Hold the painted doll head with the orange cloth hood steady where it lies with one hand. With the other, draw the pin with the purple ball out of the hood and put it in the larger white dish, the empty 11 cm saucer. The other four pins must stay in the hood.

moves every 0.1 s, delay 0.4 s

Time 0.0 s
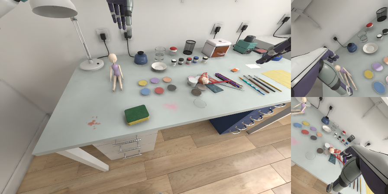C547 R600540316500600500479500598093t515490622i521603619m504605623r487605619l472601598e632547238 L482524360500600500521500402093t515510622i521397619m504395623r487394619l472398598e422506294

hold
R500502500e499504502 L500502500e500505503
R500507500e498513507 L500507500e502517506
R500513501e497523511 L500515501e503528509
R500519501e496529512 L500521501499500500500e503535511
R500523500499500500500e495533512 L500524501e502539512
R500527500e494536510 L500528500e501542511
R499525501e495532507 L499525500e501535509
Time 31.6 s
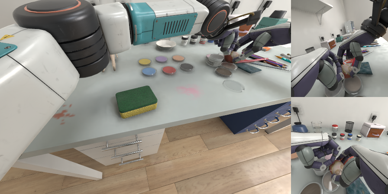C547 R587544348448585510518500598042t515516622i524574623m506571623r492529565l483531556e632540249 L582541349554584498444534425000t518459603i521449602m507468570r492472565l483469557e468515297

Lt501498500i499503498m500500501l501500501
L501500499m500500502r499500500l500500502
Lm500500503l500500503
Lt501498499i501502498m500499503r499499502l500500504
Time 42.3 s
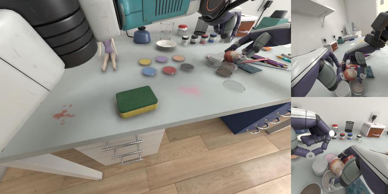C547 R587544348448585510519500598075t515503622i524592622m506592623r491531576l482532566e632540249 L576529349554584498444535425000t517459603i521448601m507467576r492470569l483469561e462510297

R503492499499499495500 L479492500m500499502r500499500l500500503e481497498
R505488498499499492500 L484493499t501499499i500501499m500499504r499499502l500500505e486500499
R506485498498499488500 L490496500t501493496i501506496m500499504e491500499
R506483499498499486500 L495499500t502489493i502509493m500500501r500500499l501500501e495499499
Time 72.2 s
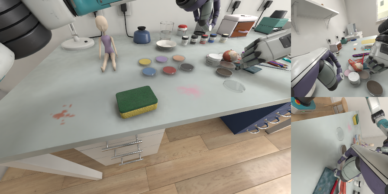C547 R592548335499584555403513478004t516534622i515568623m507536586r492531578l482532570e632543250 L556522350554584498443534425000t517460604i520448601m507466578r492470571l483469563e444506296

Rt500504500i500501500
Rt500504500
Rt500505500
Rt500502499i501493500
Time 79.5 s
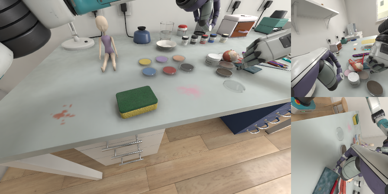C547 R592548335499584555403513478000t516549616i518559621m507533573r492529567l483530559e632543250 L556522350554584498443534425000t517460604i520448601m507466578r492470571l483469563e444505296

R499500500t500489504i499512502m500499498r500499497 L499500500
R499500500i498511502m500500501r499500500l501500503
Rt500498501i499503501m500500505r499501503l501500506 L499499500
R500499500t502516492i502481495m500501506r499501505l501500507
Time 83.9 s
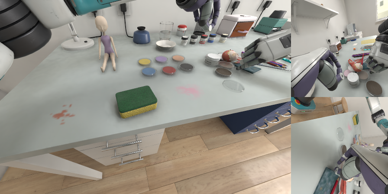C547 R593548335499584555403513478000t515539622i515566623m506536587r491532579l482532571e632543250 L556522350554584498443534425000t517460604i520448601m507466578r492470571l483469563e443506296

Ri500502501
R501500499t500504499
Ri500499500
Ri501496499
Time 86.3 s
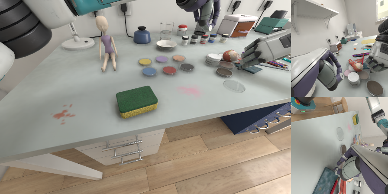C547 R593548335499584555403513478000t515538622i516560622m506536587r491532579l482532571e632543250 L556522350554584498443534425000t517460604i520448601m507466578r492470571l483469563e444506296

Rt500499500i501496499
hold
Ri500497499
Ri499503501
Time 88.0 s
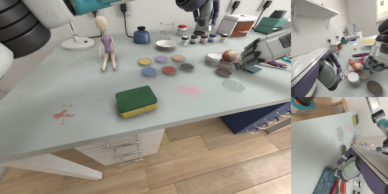C547 R592548335499584555403513478000t515535622i516564622m506536587r491532579l482532571e632543250 L556522350554584498444534425000t517460604i520448601m507466578r492470571l483469563e444506296

Ri499503501
hold
hold
Ri500498500
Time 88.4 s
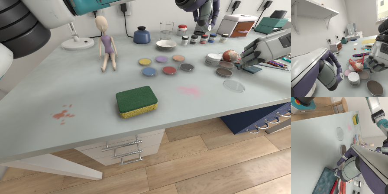C547 R592548335499584555403513478000t515535621i516560622m506536587r491532579l482532571e632543250 L555522350554584498444534425000t517460604i520448601m507466578r492470571l483469563e443506296

Ri501496499
Ri501495499
hold
Ri499504501
hold
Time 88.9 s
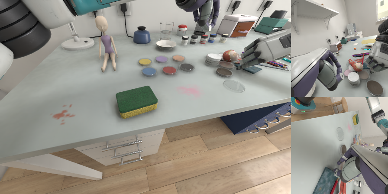C547 R592548335499584555403513478001t515534621i516563622m506536587r491532579l482532571e632543250 L556522350554584498443534425000t517460604i520448601m507466578r492470571l483469563e443506296

Ri499503501
Ri500497499
hold
hold
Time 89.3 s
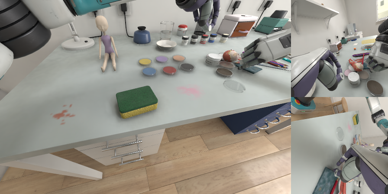C547 R592548335499584555403513478000t515534621i516559622m506536587r491532579l482532571e632543250 L556522350554584498443534425000t517460604i520448601m507466578r492470571l483469563e443506296

Ri499505501
hold
Rt500499501
R500499499i500499500
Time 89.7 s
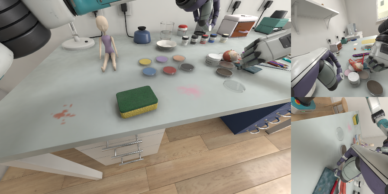C547 R592548335499584555403513478000t515534621i516559621m506536587r491532579l482532571e632543250 L556522350554584498443534425000t517460604i520448601m507466578r492470571l483469563e443506296

Ri501496499
hold
Ri501497500
Ri499504501
Ri499504501
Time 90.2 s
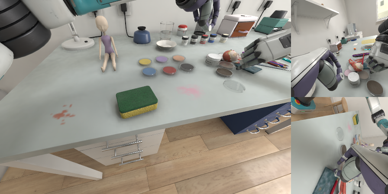C547 R592548335499584555403513478002t514533622i515564622m506536587r491532579l482532571e632543250 L556522350554584498443534425000t517460604i520448601m507466578r492470571l483469563e444506296

Ri500501500
Ri501496499
hold
Ri499502500
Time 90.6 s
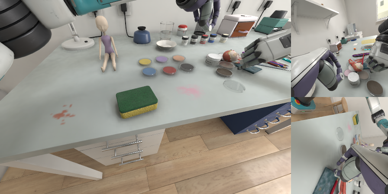C547 R592548335499584555403513478001t514533622i516561622m506536587r491532579l482532571e632543250 L556522350554584498443534425000t517460604i520448601m507466578r492470571l483469563e444506296

Ri499505501
R500499499 L500499499
hold
Ri500499500
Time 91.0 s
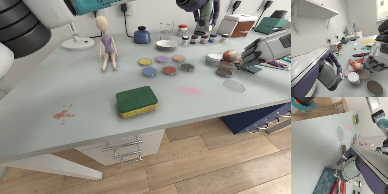C547 R592548335499584555403513478000t514533622i517560622m506536587r491532579l482532571e632543250 L556522350554584498443534425000t517460604i520448601m507466578r492470571l483469563e444506296

L499499500
Ri500498500
Ri501496499 L499499500
Ri501495499
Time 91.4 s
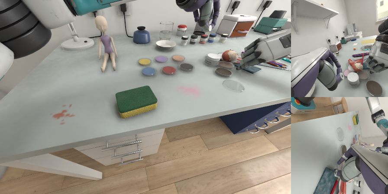C547 R592548335499584555403513478003t514533622i516565623m506536587r491532579l482532571e632543250 L556522350554584498443534425000t517460604i520448601m507466578r492470571l483469563e444506296

Ri500497499
Ri499504501 L501500499
hold
hold
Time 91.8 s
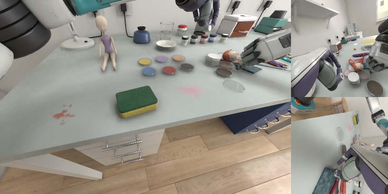C547 R592548335499584555403513478002t514533622i516562622m506536587r491532579l482532571e632543250 L555522350554584498444534425000t517460604i520448601m507466578r492470571l483469563e443506296

Ri500499500 L500499499
Ri501496499
Ri501495499
hold
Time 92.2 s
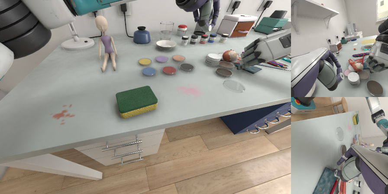C547 R592548335499584555403513478002t514533622i516563622m506536587r491532579l482532571e632543250 L556522350554584498443534425000t517460604i520448601m507466578r492470571l483469563e444506296

Ri499504501
hold
R500499500i499503501
R501500500t501498499i500502500
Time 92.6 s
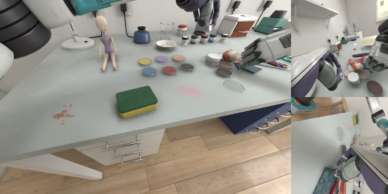C547 R592548335499584555403513478000t514533622i516560622m506536587r491532579l482532571e632543250 L556522350554584498443534425000t517460604i520448601m507466578r492470571l483469563e444506296

hold
hold
Rt500499500
hold
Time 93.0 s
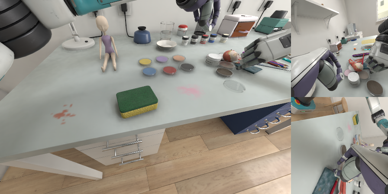C547 R592548335499584555403513478002t514533622i516564622m506536587r491532579l482532571e632543250 L556522350554584498443534425000t517460604i520448601m507466578r492470571l483469563e444506296

hold
R499499500t500503500i500497499
Rt500505500i501495499
Ri500497499 L499499500
Rt500504500i500503500 L499499500
Rt500503500i499504501
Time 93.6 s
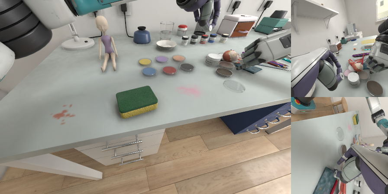C547 R593548335499584555403513478005t515531622i516564623m506536587r491532579l482532571e632543250 L556522350554584498443534425000t517460604i520448601m507466578r492470571l483469563e444506296

Rt500503500i499505501
Rt500504500i499508501
Rt500504500
Rt500504500i500504500
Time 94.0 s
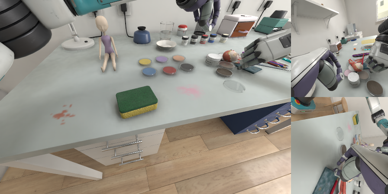C547 R592548335499584555403513478000t515535622i516561622m506536587r491532579l482532571e632543250 L556522350554584498443534425000t517460604i520448601m507466578r492470571l483469563e444506296

Rt499504500
hold
R500500500t500501499i500498500 L500500500
R499500500t500503498i500495500m501498496r500499497l501500498 L499500500
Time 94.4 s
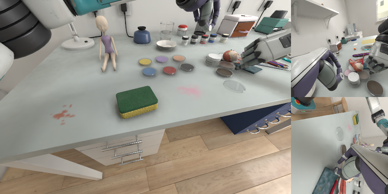C547 R592548335499584555403513478000t515539622i515569623m506536587r491532579l482532571e632543250 L556522350554584498443534425000t517460604i520448601m507466578r492470571l483469563e444506296

Rt500503499i500499500m500499499r500500499l501500500 L499499500
R499499500i500497500l500500501
R500499500i500495499
Rt499503500
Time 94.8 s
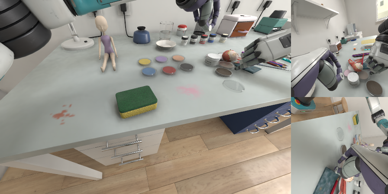C547 R592548335499584555403513478000t515540622i515570623m506537588r491532579l482532571e632543250 L556522350554584498444534425000t517460604i520448601m507466578r492470571l483469563e444506296

R501499499
Ri500501500
hold
Ri500503501
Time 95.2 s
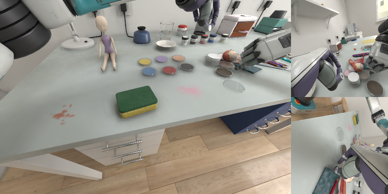C547 R592548335499584555403513478000t516541622i515566623m506537587r491532578l482532570e632543250 L555522350554584498444534425000t517460604i520448601m507466578r492470571l483469563e443506296

hold
Ri500501500
Ri500497500
hold
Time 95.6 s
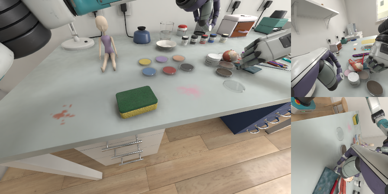C547 R592548335499584555403513478000t515541623i516564622m506537587r491532578l481532571e632543250 L556522350554584498443534425000t517460604i520448601m507466578r492470571l483469563e444506296

Ri500499500
R500500500t499501499i500498500 L500500500
R501500499i501496499e501498497 L501499499
L501499499
